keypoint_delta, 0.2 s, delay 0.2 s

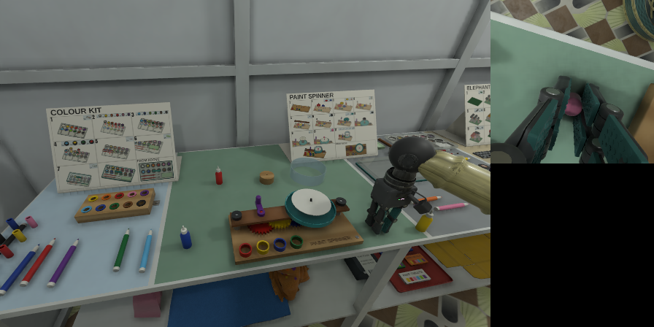R 389 484 429, 0 100 -1, -98 -1 -18, 15. Base. Camera 1305, 0 54 84, 100 0 0

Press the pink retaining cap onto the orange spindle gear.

R473434503485500499515500504 B500500500
